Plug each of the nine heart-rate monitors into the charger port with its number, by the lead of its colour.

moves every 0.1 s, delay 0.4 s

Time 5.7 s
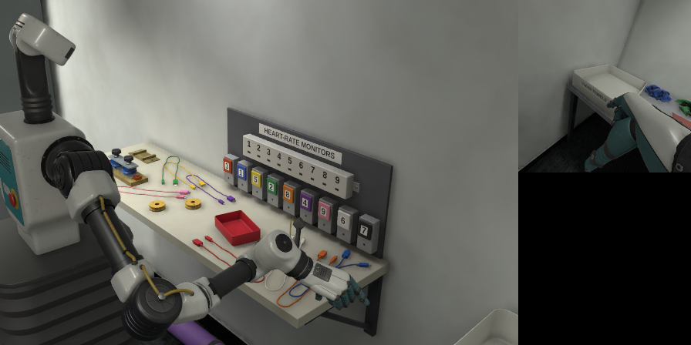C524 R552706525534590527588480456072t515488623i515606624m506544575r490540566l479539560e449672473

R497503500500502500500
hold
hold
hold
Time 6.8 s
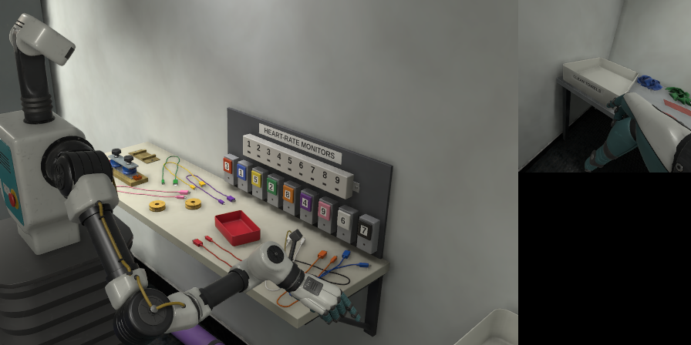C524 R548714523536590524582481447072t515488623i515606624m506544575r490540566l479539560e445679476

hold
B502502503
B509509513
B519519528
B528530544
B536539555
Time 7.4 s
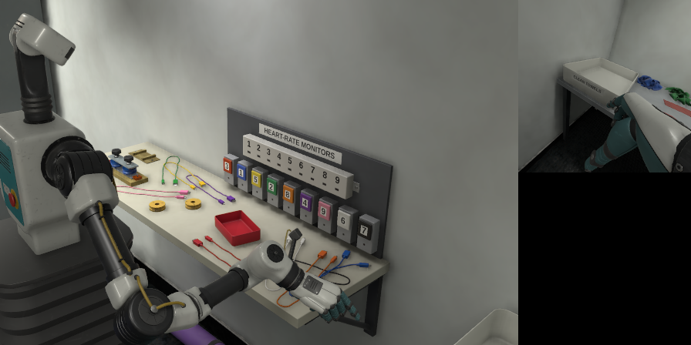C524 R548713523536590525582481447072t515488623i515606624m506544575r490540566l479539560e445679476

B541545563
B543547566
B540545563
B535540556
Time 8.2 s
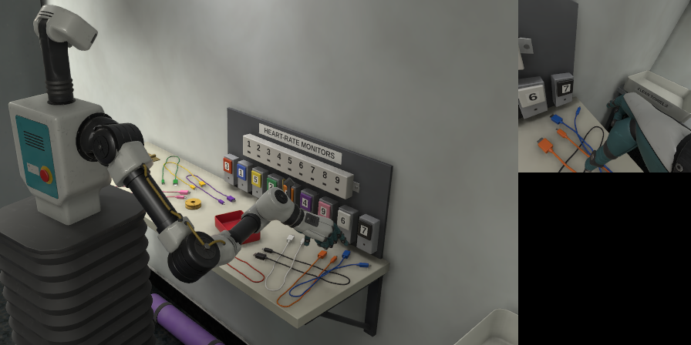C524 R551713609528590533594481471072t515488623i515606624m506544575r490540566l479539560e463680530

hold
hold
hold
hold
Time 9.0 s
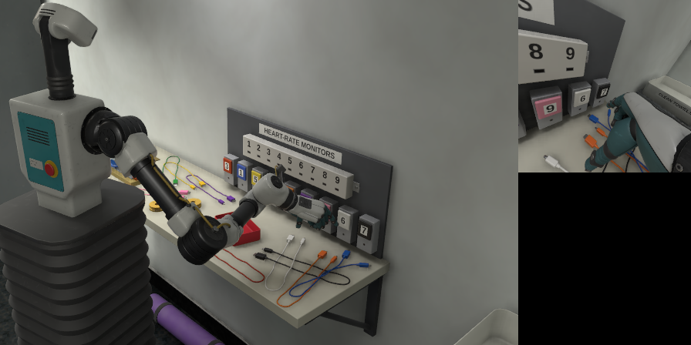C524 R548713631526590536596481478072t515488623i515606624m506544575r490540566l479539560e467679552

hold
R505505504503502502500t500509502i500492502
R512512509507505504500t500512501i500489501
R516521514511508507500t500513501i500487501
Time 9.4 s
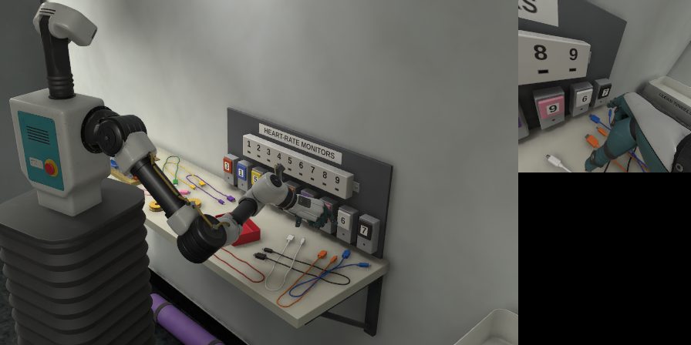C524 R548713632526590535596481478072t515488623i515606624m506544575r490540566l479539560e467679552

R517525516512508508500t500511500i500489500
R513523515510507507500t500511500i500488500
R509517512507505505500t500511500i500488500
R504508507504503503500t500511500i500488500
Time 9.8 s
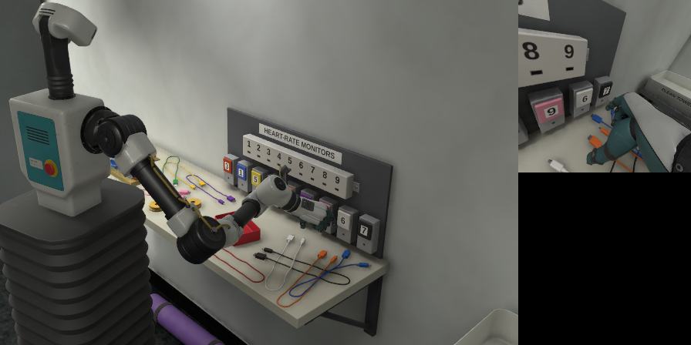C524 R551716634524588540595486473057t515498625i515596625m506544575r490540566l479539560e466682556

Rt500510500i500488500
R499498500t500509500i500488500
Rt500509500i500495500
Rt500508500i500495500
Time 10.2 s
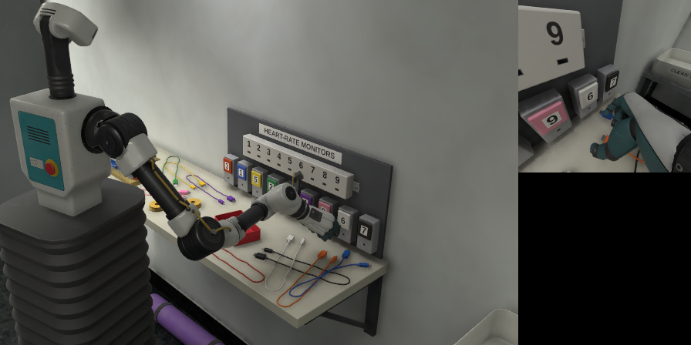C524 R556725640520585549593499464036t515511625i515581625m506544575r490540566l479539560e464688567

Rt500506498i500491498m500500499r500500499l500500499
Rt500503500i500497500m500500499
R494501504t501509498i501491498m500500499r500500499l500500499
R485505510500499500500t500500501i500503501m500500501r500500501l500500501
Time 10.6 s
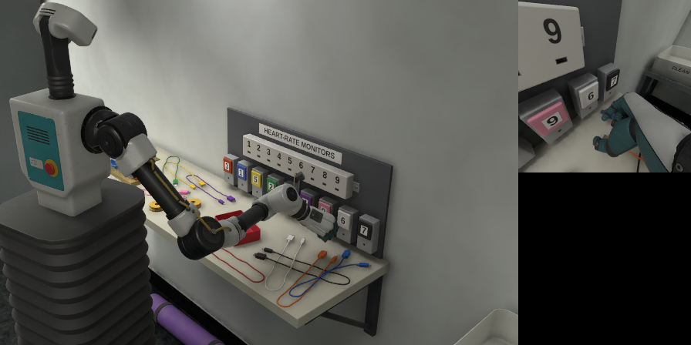C524 R556726640520585550593500463019t515523625i516569626m506544575r490540566l479539560e464689569

R475509518500498500500i499503500m500500501r500500501l500500501
R469511522500497500500i499505501
R469513523500497500500
R471515521500497500500
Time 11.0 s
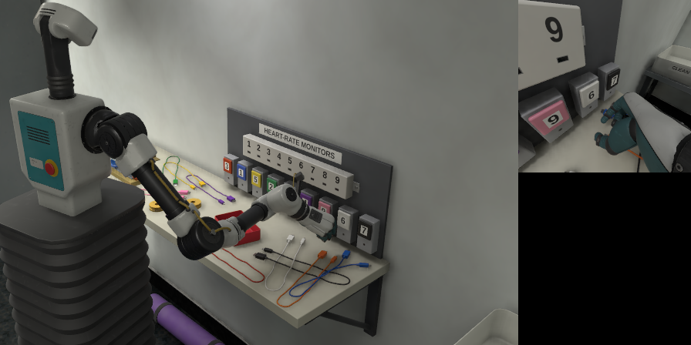C524 R555726641519585550593500463007t516530624i516561624m506544573r490540565l479539559e464689569

R478516516
R487517509500499500500
R495517504
R499516501
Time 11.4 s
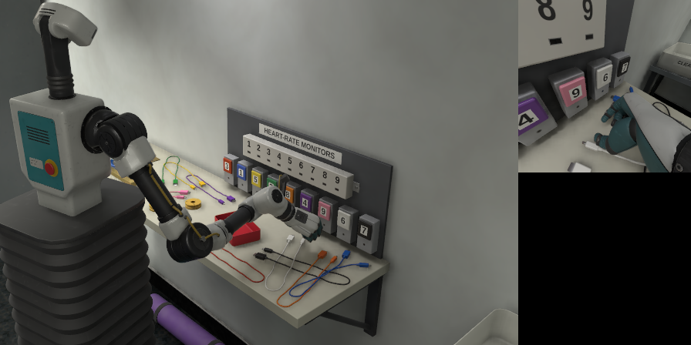C524 R544732649518585550594500467013t515527625i515566625m506544575r490540566l479539560e456695574

R499512500
hold
hold
Rt498500500
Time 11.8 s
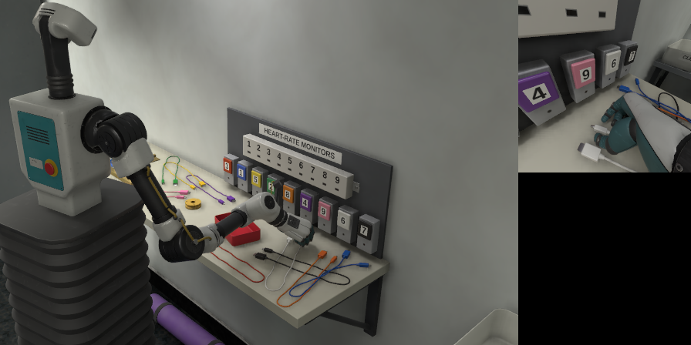C524 R539739652517585550595500468013t515527625i515566625m506544575r490540566l479539560e450699578

hold
Rt497499500
R499501500i499501500
R499500500t497499499
hold
Rt497499500
hold
Rt497500500
R499500499
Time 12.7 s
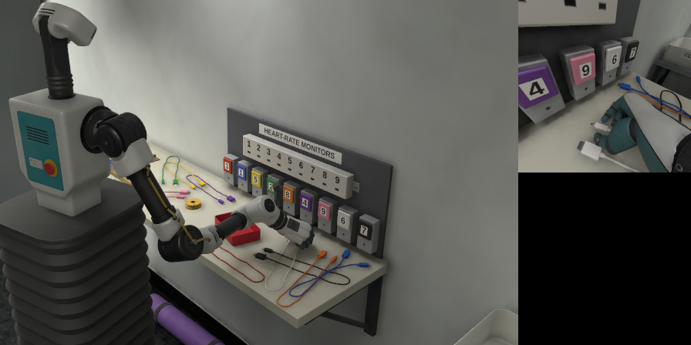C524 R539740653517584551595500468013t516527624i515566625m506544575r490540566l479539560e449700579

R499499499503500499500
R499498497510500497500
R498498497511500496500
R498498498507500497500
Rt500499501
Rt502500501
hold
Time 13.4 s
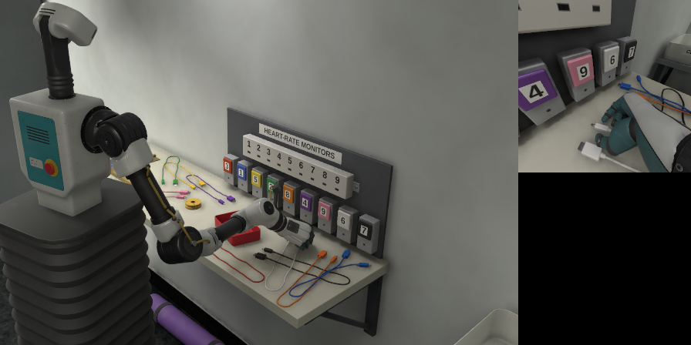C524 R539740653518581555595500468013t513527624i515567625m506544575r490540566l479539560e449699577

Rt502506500i501495500
Rt501507500
Ri500495500
Rt500506500i500495500
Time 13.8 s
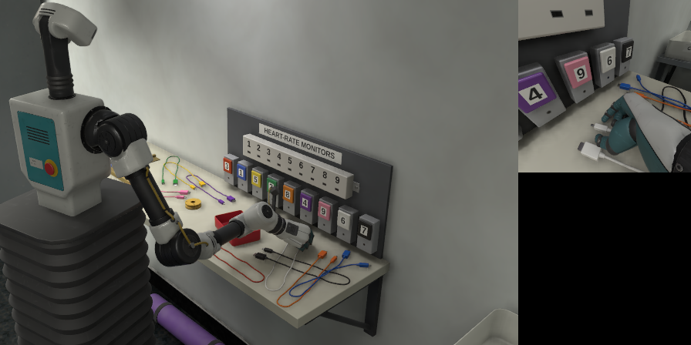C524 R539740652520577560595500468013t514527625i515567625m506544575r490540566l479539560e448700574

Rt500505500i500495500
Rt500506500i501494500
Rt500506498i501493498r500500499l500500499
Rt502518492i503482492m500500497r500500497l500500498
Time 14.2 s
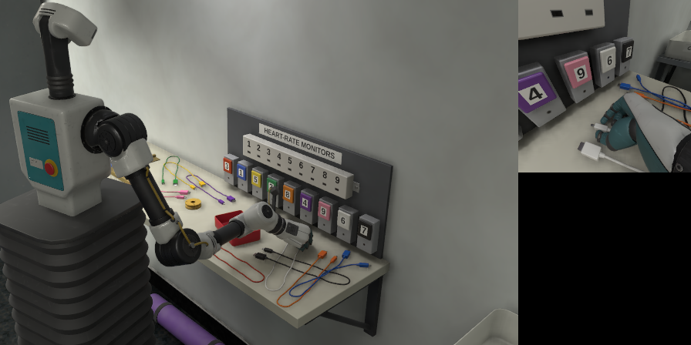C524 R539740652520577560595500468004t515533625i516561626m506544574r490540566l479539560e448700574

Rt503529486i505472486l501500497
Rt504532484i506471484m500500497r500500497
Ri506471485m500500497r500500497l501501497
Rm500500497r500500497
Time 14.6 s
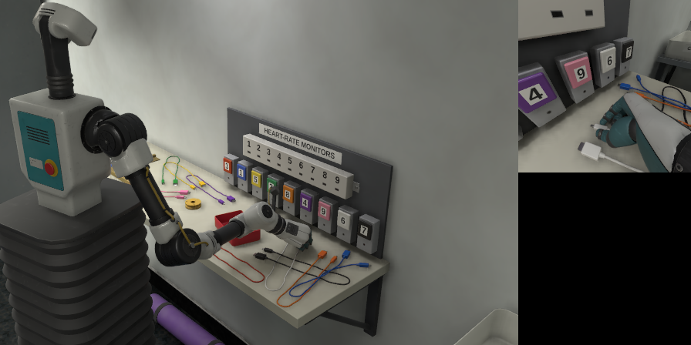C524 R539740652520577560595500468000t515536625i516559626m506544574r490540566l478539560e448699574

Rm500500497r500500497l501500498
Rt505531485m500500497r500500497l500500498
hold
Rm500500497r500501497l500500498
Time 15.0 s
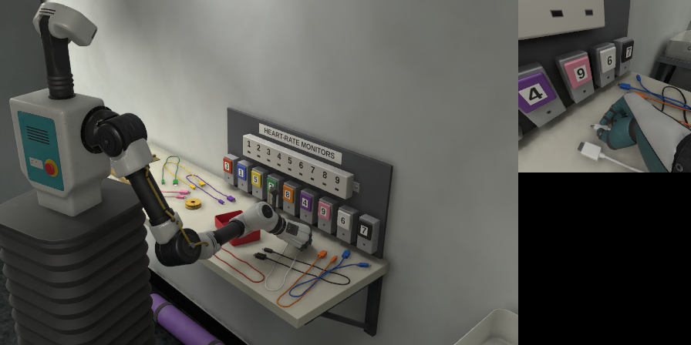C524 R539740652520577560595500468000t514537624i516557625m506544570r490540562l479540556e448700574

R498492499500499498500
R496479498498499495500m500500497l500501498
R493464497497499492500m500500497r499501499
R491453497497499490500
R489447497497499488500
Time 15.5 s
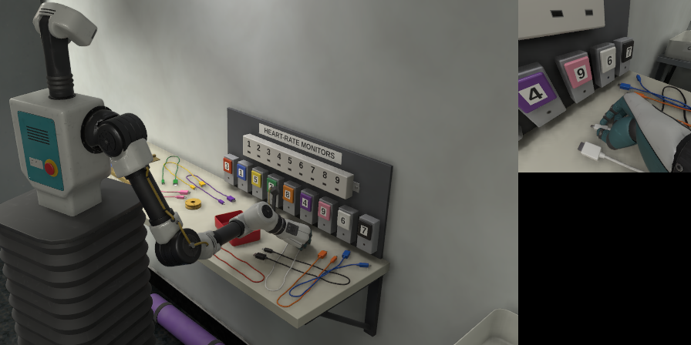C524 R539740652520577560595500468000t514538624i516557625m506544566r491541558l479540553e448700574

R487444498498499488500m500501499r500502499l500501499
R487442499500500488500
R487443500501500488500
R487442502503501488500
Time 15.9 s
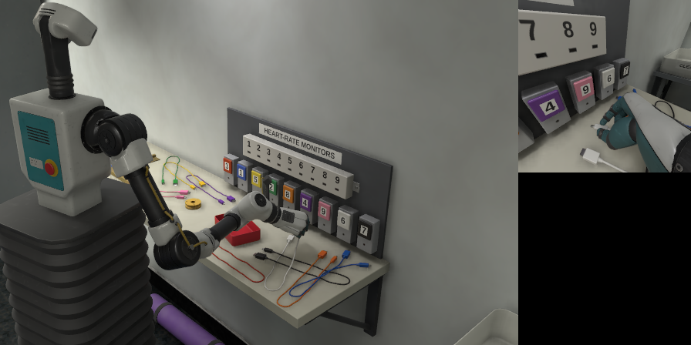C524 R537726651528577558595488470000t514538624i516557625m506544563r490542557l478541551e448699569

R487443502504501489500
R488444503505502490500
R488443503507502490500
R489443504508502490500
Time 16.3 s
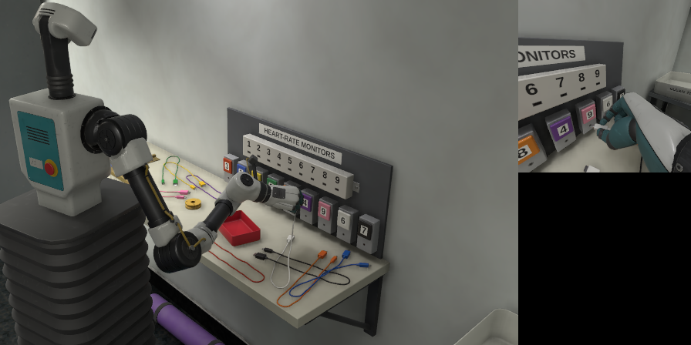C524 R532703650541571557591472470000t514538624i516557625m506545562r490543556l478542550e449696564

R489443503509502490500
R490443504510502491500
R491444503511501492500
R492444504512501492500
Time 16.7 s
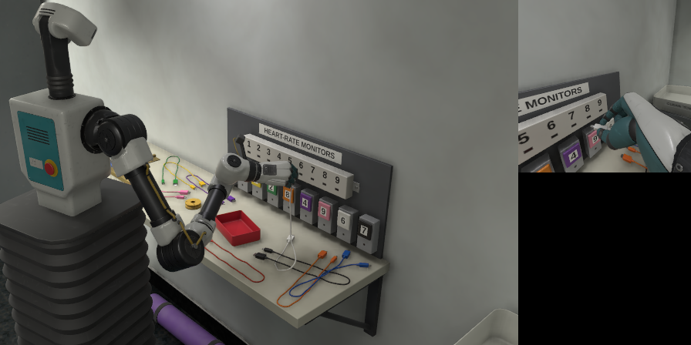C524 R528680651551560562586462465000t514538624i516557625m506545562r490543556l478542550e451696564

R493444503513501492500t506531485
R493443504515501492500
R493443503515500492500
R494444503515500493500
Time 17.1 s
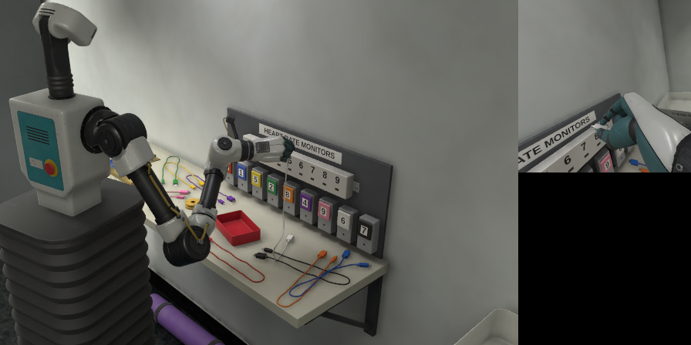C524 R525657652559544568580457458000t514538624i516557625m506545562r490543556l478542550e455695569

R495443503515499493500
R495444502515498493500
R494443501515497493500
R492443500515497493500
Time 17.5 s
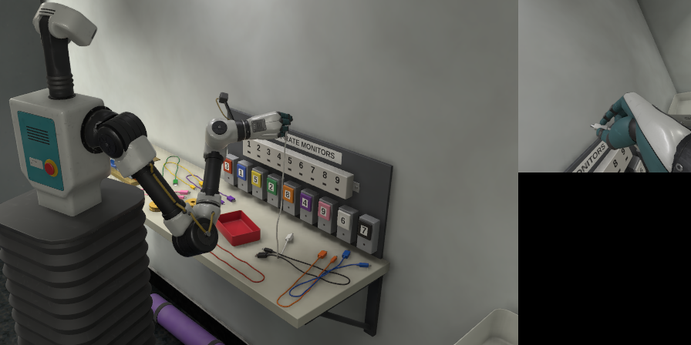C524 R523634653563523574575458449000t515537624i516557625m506545562r490543556l478542550e459694579

R491444499515496493500
R490444498515496493500
R489443496515495493500
R488445494514494493500
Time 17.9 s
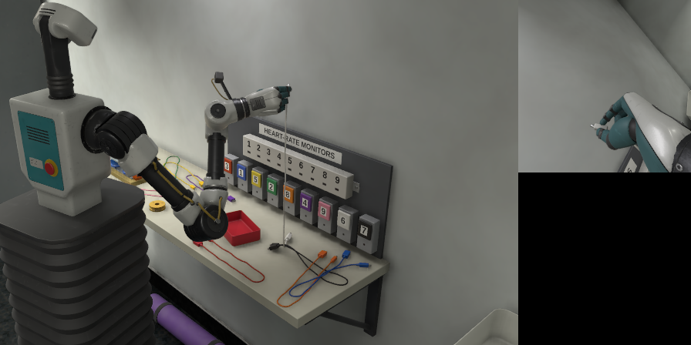C524 R521611654562501578573463442000t515537624i516557625m506545562r490543556l478542550e465690591

R487448492513494493500
R487454491512495494500
R489463492509496495500
R492476495506498496500
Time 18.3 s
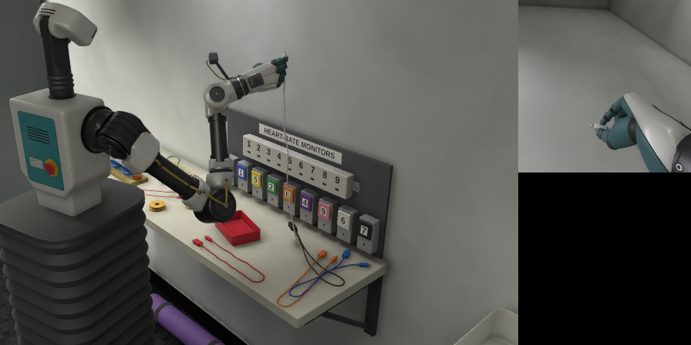C524 R518588653557479580573468440000t515537624i516557625m506545562r490543556l478542550e471683604

R495488498503499498500
hold
R497498501
hold
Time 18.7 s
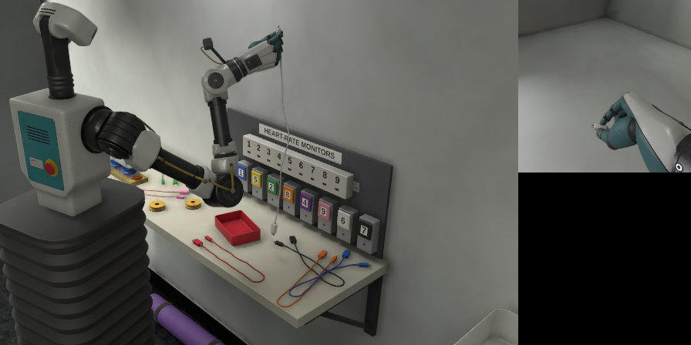C524 R514571649549464579575471441000t515537624i516557625m506545562r490543556l478542550e475675612

hold
hold
R498498500
hold
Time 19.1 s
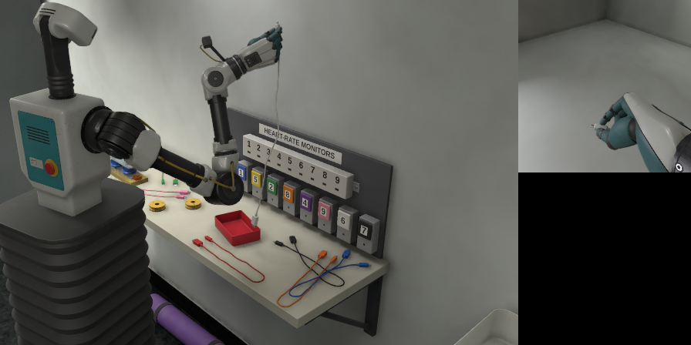C524 R513570649548462579575471440000t515537624i516557625m506545562r490543556l478542550e476674613

hold
hold
hold
hold
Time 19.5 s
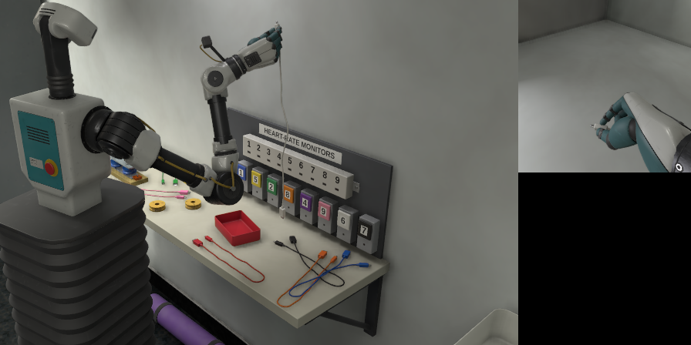C524 R513570649548462579575471440000t515537624i516557625m506545562r490543556l478542550e476674613

hold
hold
hold
hold
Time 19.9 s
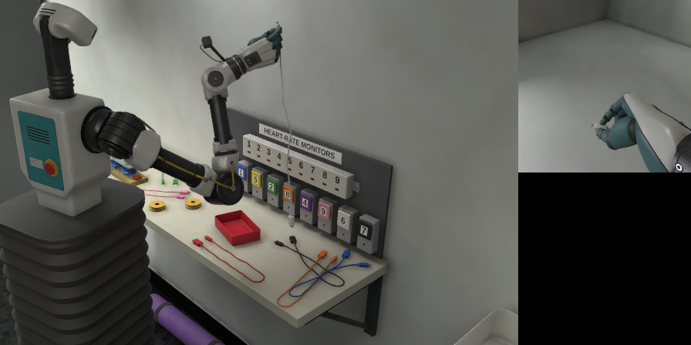C524 R513570649548462579575471440000t515537624i516557625m506545562r490543556l478542550e476674613

hold
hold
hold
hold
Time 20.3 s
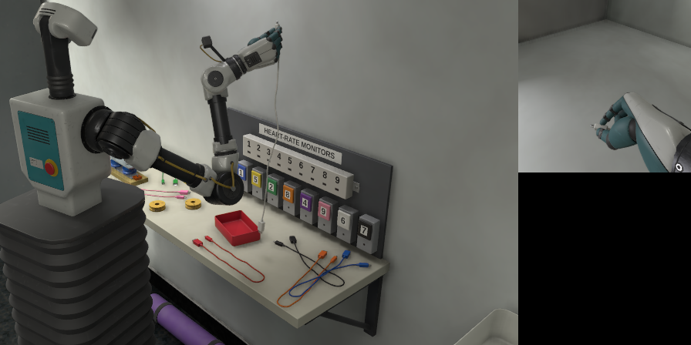C524 R513570649548462579575471440000t515537624i516557625m506545562r490543556l478542550e476674613

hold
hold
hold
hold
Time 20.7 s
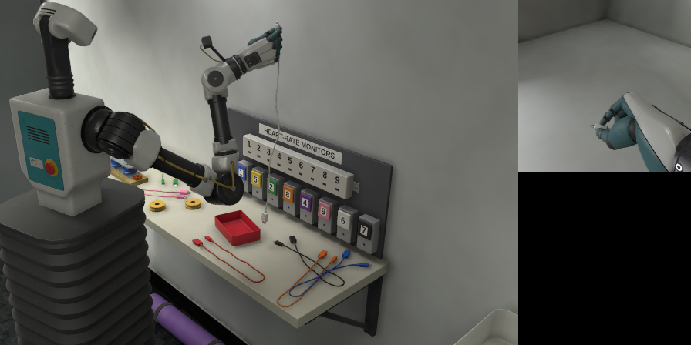C524 R513570649548462579575471440000t515537624i516557625m506545562r490543556l478542550e476674613

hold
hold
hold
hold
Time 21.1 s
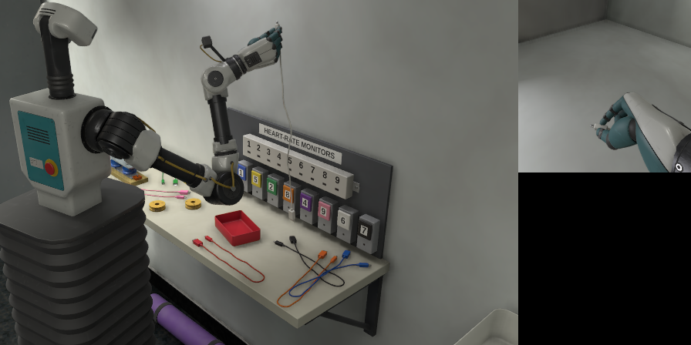C524 R513570649548462579575471440000t515537624i516557625m506545562r490543556l478542550e476674613

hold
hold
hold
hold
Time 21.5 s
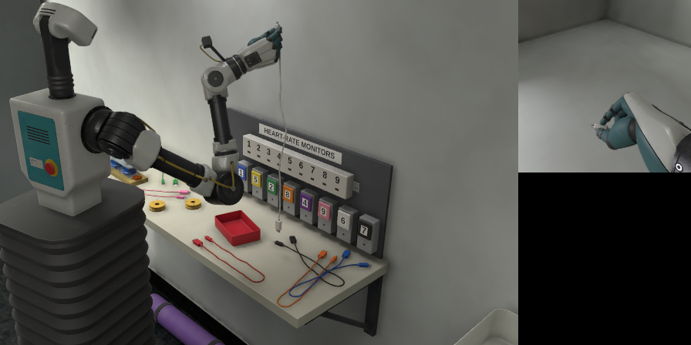C524 R513570649548462579575471440000t515537624i516557625m506545562r490543556l478542550e476674613

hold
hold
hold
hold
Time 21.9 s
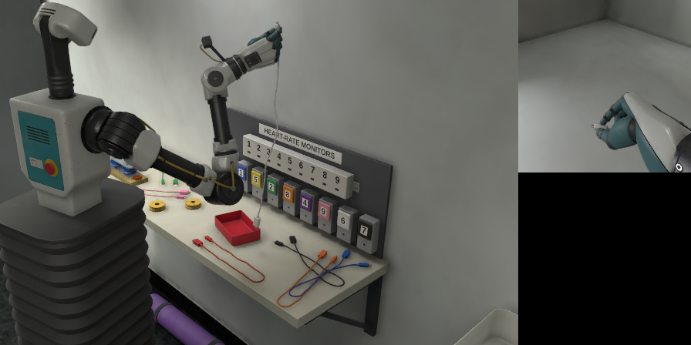C524 R513570649548462579575471440000t515537624i516557625m506545562r490543556l478542550e476674613

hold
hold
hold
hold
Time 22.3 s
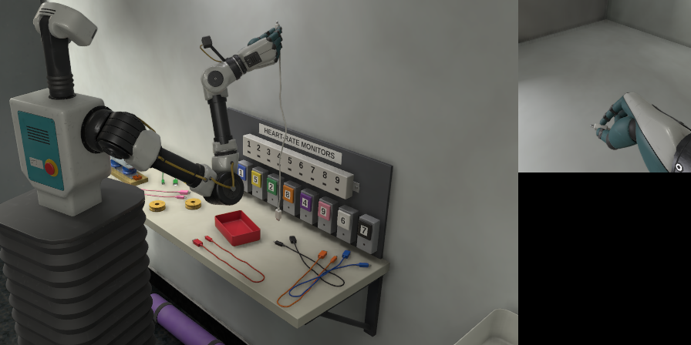C524 R513570649548462579575471440000t515537624i516557625m506545562r490543556l478542550e476674613

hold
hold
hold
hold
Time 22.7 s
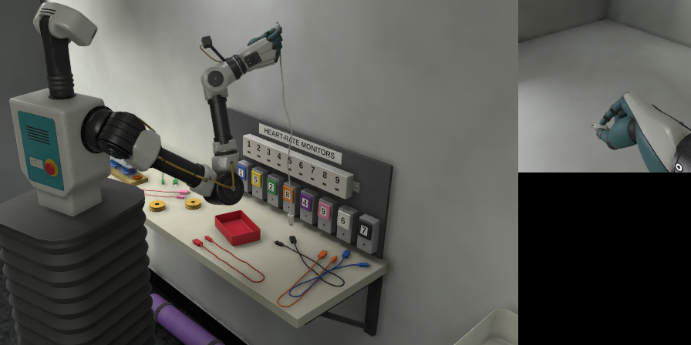C524 R513570649548462579575471440000t515537624i516557625m506545562r490543556l478542550e476674613

Rt506530485
hold
hold
hold
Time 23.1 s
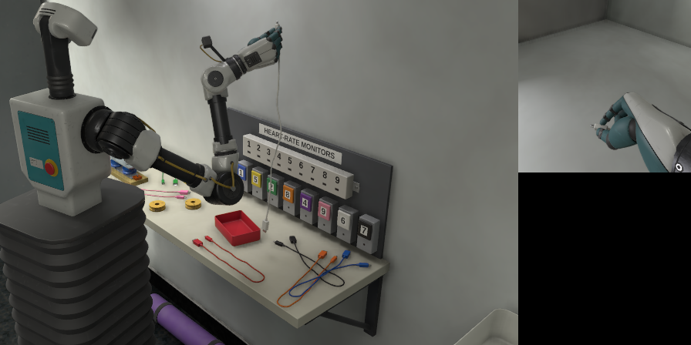C524 R513570649548462579575471440000t515537624i516557625m506545562r490543556l478542550e476674613

hold
hold
hold
hold
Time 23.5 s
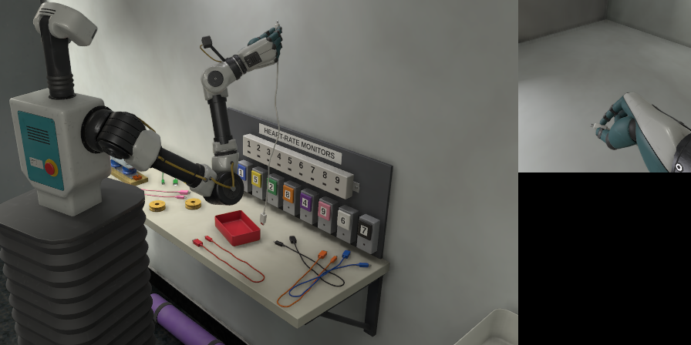C524 R513570649548462579575471440000t517537624i516557625m506545562r490543556l478542550e476674613

hold
hold
hold
hold
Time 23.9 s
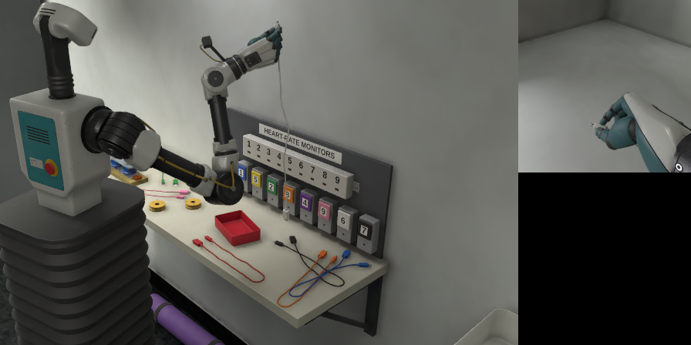C524 R513570649548462579575471440000t517537624i516557625m506545562r490543556l478542550e476674613

hold
Rt503530486i506470484
hold
hold
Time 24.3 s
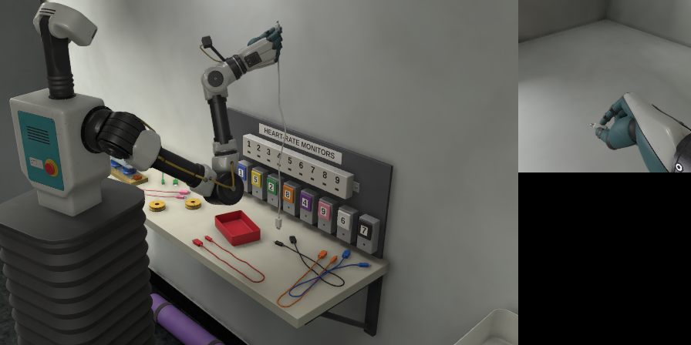C524 R513570649548462579575471440000t517537624i516557625m506545562r490543556l478542550e476674613

hold
hold
hold
hold
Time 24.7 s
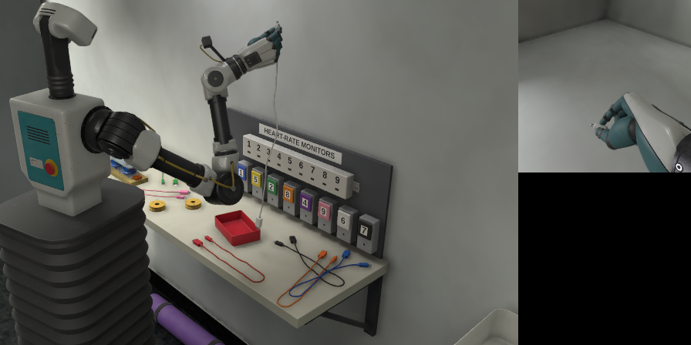C524 R513570649548462579575471440000t517537624i516557625m506545562r490543556l478542550e476674613

hold
hold
hold
hold
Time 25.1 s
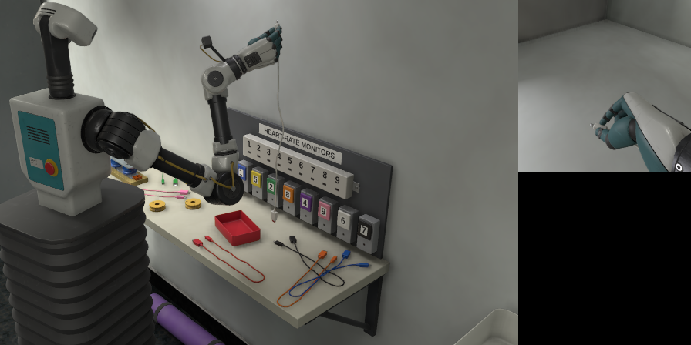C524 R513570649548462579575471440000t517537624i516557625m506545562r490543556l478542550e476674613

hold
hold
hold
hold
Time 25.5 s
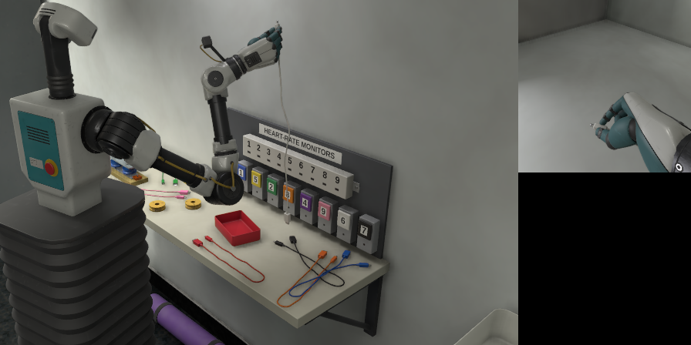C524 R513570649548462579575471440000t517537624i516557625m506545562r490543556l478542550e476674613

Rt502530486
hold
hold
hold
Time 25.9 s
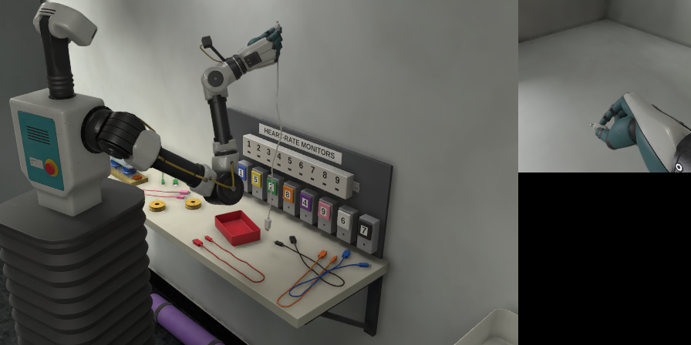C524 R513570649548462579575471440000t517537624i516557625m506545562r490543556l478542550e476674613

hold
R492496507501495499500
R486495513501489497500
R483494517502486497500
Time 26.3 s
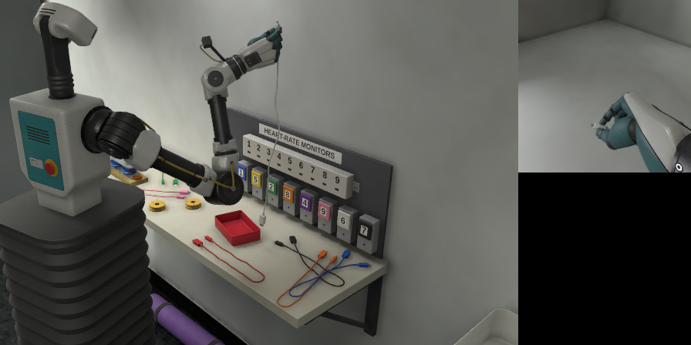C524 R513570649548462579575471440000t516537624i516557625m506545562r490543556l478542550e476674613

R483494517502486497500
R484493516502486497500
R483494516502486497500
R482494518502484497500
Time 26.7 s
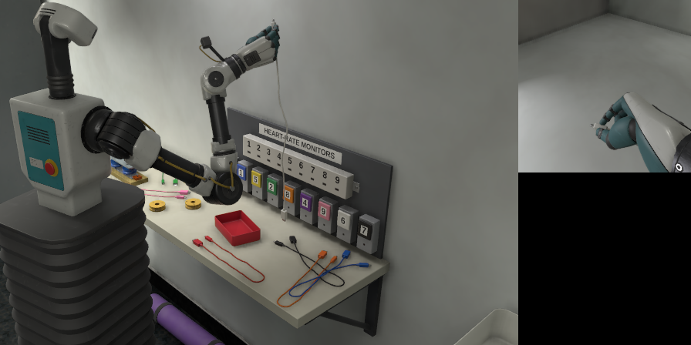C524 R510569652540460583580470447000t516537624i516557625m506545562r490543556l478542550e475674614

R480495520503483498500
R478495521503481498500
R477495521504480498500
R477495521504479499500
